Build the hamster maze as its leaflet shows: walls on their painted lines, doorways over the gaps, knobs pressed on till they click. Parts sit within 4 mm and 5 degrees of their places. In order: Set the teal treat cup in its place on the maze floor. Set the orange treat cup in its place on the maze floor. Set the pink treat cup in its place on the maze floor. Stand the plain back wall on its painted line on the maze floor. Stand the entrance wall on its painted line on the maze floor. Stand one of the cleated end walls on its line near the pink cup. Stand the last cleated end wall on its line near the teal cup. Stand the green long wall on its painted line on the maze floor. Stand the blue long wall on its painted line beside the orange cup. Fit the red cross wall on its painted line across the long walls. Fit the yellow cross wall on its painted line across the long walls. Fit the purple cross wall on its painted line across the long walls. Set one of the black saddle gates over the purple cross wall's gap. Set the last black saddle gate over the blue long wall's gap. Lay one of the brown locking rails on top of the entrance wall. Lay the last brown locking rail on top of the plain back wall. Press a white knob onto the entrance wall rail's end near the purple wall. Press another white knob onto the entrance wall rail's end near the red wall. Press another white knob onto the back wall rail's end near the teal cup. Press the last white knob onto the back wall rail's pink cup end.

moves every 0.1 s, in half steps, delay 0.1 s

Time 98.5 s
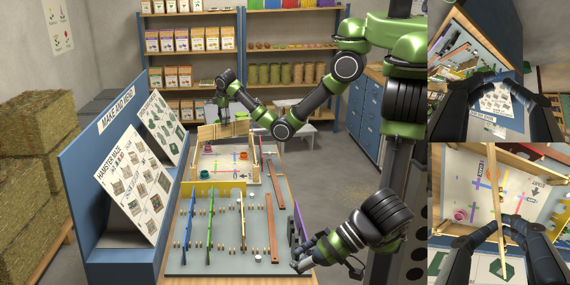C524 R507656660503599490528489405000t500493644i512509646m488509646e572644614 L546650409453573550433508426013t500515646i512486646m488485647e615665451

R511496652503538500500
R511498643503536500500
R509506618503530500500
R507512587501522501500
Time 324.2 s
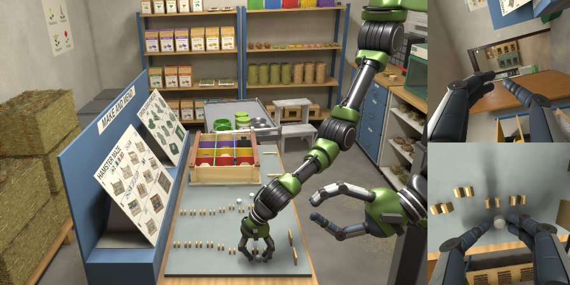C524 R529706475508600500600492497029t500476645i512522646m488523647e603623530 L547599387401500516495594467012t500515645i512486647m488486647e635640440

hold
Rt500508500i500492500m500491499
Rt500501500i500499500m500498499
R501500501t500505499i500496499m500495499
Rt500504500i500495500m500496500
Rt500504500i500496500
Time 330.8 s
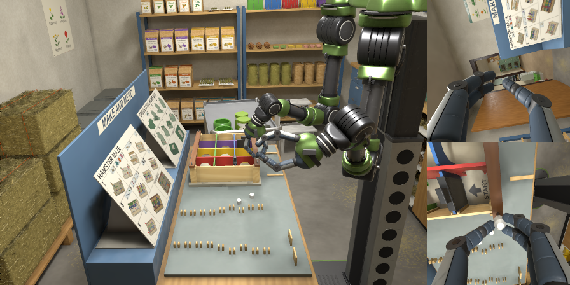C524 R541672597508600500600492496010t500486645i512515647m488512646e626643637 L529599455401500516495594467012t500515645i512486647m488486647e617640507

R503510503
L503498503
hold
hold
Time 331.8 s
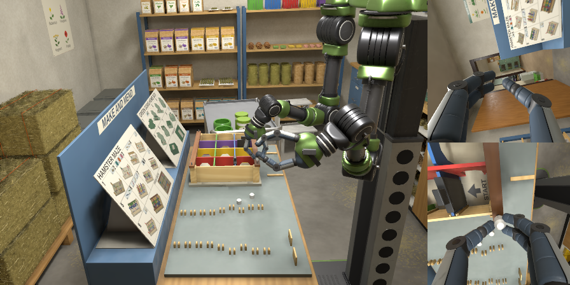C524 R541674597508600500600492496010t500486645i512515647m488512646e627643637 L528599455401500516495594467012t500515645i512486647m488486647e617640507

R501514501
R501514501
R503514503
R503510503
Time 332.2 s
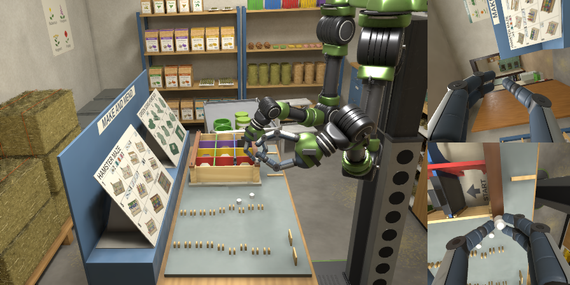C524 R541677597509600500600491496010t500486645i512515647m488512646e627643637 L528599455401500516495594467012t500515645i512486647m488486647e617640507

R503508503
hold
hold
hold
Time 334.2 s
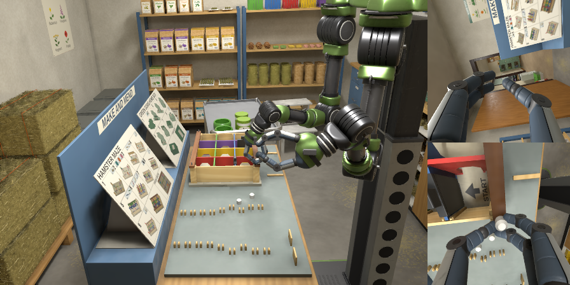C524 R541681597508600501600492497000t500491641i512517645m488493637e627643637 L529599455401500516495594467012t500515645i512486647m488486647e617640507

hold
hold
R510514505
R510508505
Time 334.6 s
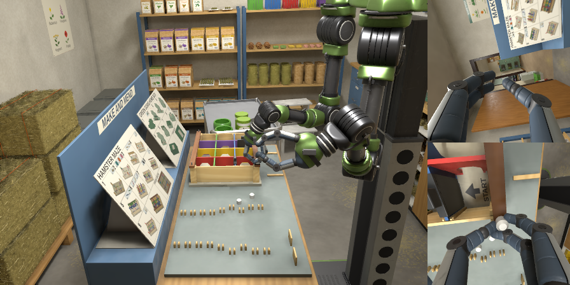C524 R541681597508600501600492496000t500491641i512517645m488493637e627643637 L529599455401500516495594467012t500515645i512486647m488486647e617640507

R507502504
R507496504
Rt500527483i500468485
R508496503
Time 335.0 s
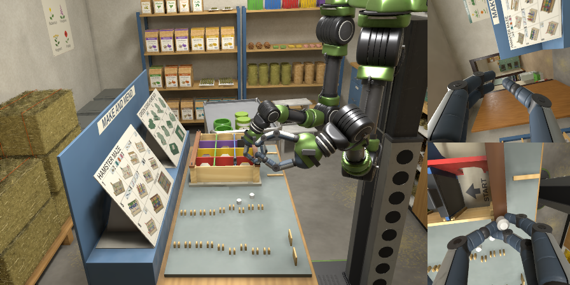C524 R541680597509600501600491496000t500492641i512518647m488493638e627643637 L528599455401501516495594467012t500515645i512486647m488486647e617640507

R508498503t500526484i500466483
hold
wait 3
R508496503
R508494503
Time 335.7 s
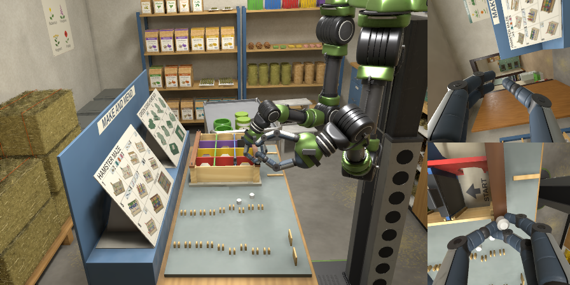C524 R541680597508600500600492496000t500492641i512518647m488493638e627643637 L528599455401500516495594467012t500515645i512486647m488486647e617640507

hold
hold
hold
hold
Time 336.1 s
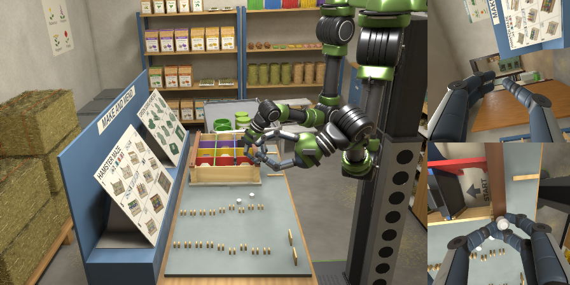C524 R541679597508600500600492496000t500492641i512518647m488493638e627643637 L528599455401500516495594467012t500515645i512486647m488486647e617640507

hold
hold
hold
R506502503
R506506503
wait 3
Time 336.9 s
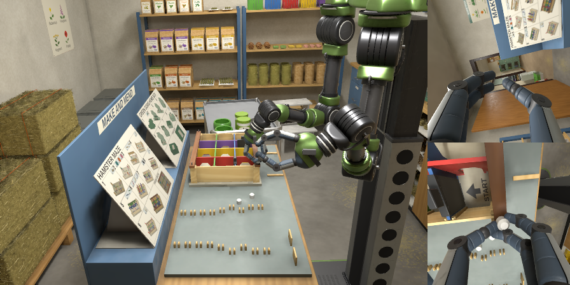C524 R541680597508600500600492496000t500492641i512518647m488493638e627643637 L528599455401500516495594467012t500515645i512486647m488486647e617640507

R501498501500500500500t500525485i500465482
hold
hold
hold
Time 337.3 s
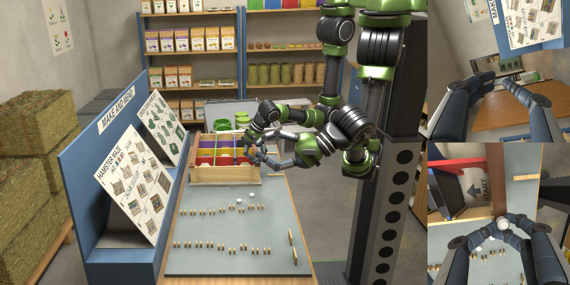C524 R541680597508600501600492496000t500493641i512518647m488493638e627643637 L528599455401500516495594467012t500515645i512486647m488486647e617640507

R503500503t500521488i500469484m500496497
Rt500509496i500486495m500498499
Rt500499500i500501500m500501500
Rt500497500i500502500m500503500
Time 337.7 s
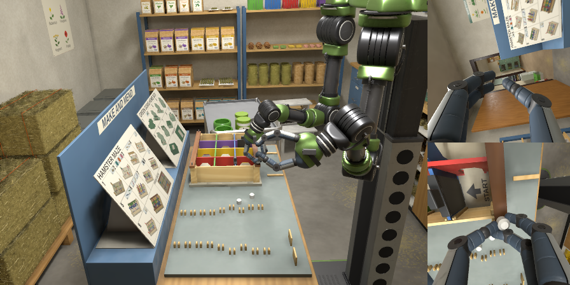C524 R541680597508600500600492496000t500492641i512519648m488493638e627643637 L529599455401500516495594467012t500515645i512486647m488486647e617640507

Rt500496500i500502500m500505501
Rt500495500i500503499m500506501
Rt500490502i500504499m500520506
Rt500488504m500525509
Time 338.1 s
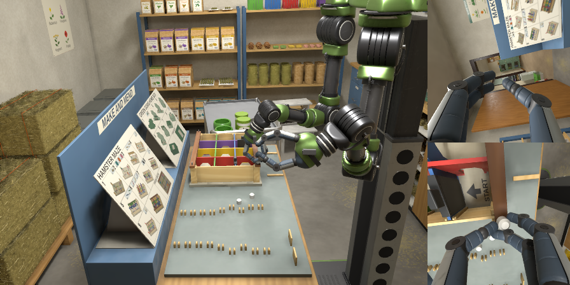C524 R541680597508600500600492496004t500489641i512523647m488496637e627643637 L528599455401500516495594467012t500515645i512486647m488486647e617640507

Rt500488504i500501499m500524509
Rt500493503i500498500m500519506
Ri500497500m500513504
Rm500505501
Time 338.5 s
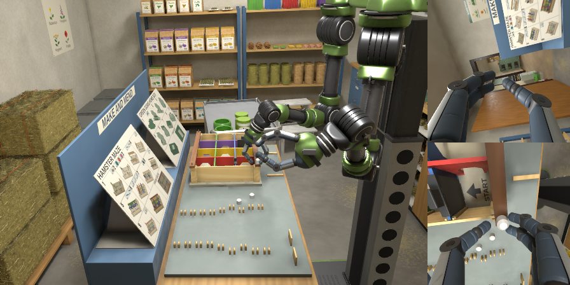C524 R541680597508600501600492496028t500477645i512524647m488521646e627643637 L529599455401500516495594467012t500515645i512486647m488486647e617640507

Rm500500501
Rm500498499
Rm500498500
hold
Rm500499500
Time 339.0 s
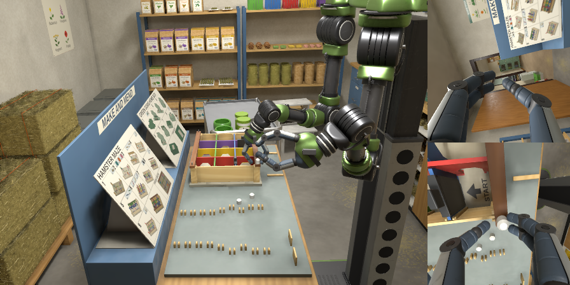C524 R541680597508600500600492496029t500476645i512522647m488523647e627643637 L528599455401500516495594467012t500515645i512486647m488486647e617640507

R504490502
R507480502499500499500
R507470502
R506466503
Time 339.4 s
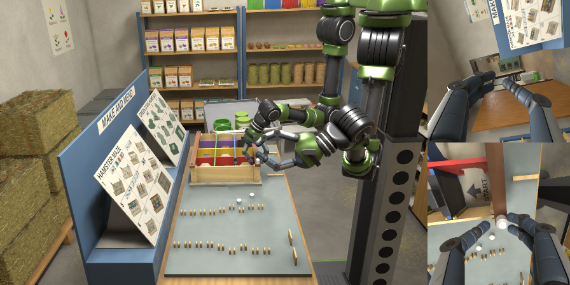C524 R541678597508600500600492496029t500476645i512522647m488522647e627643637 L528599455401500516495594467012t500515645i512486647m488486647e617640507

R513472502
R524484502
R535494502
R538498503
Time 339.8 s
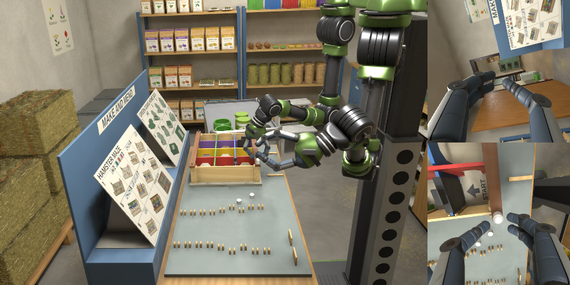C524 R544673597509600500600491496029t500476645i512522647m488522647e628643638 L528599455401500516495594467012t500515645i512486647m488486647e617640507

R530500502
hold
R507500502
hold
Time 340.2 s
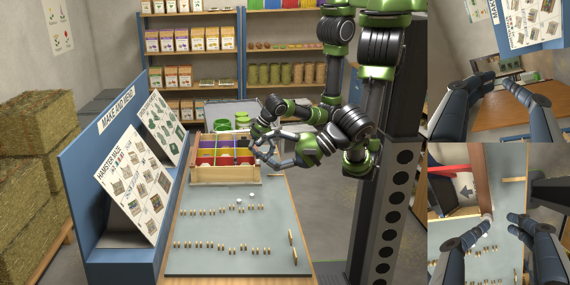C524 R548674597509600500600491497029t500476645i512522647m488522647e631643639 L529599455401500516495594467012t500515645i512486647m488486647e617640507

hold
R503504503
R506510503
R506516503
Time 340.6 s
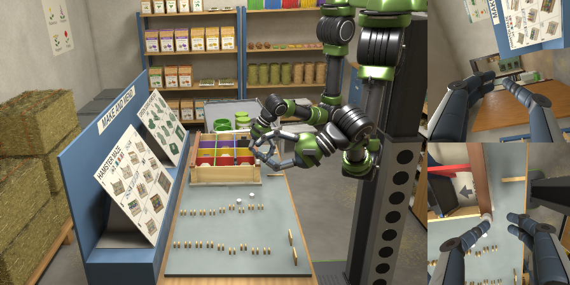C524 R548674597509600500600491497028t500476645i512522647m488522647e631643640 L528599455401500516495594467012t500515645i512486647m488486647e616640507

R507522502
R508528503t500500501
R511534503
R511538503t500498502
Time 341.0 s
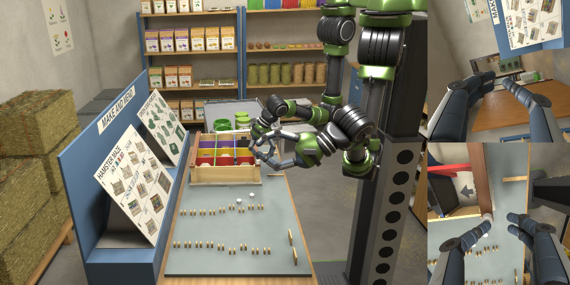C524 R548674597507600500600493496026t500478644i512522647m488522647e632643640 L529599455401500516495594467012t500515645i512486647m488486647e617640507

R514540503
Rt500496504
hold
Rt500495505
